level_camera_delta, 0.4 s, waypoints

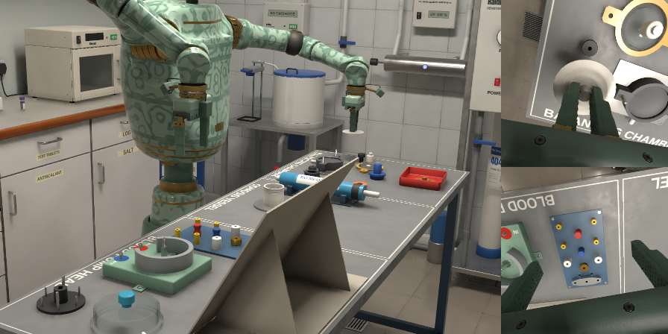R -131 377 1586, 0 100 0, 40 0 92, 110. L 381 478 2360, 0 100 1, -38 1 -92, 14. Base. Camera 601, 1 26 97, 100 -3 0

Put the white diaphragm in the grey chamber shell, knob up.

R500500500 L424518400499509501494 B500500500
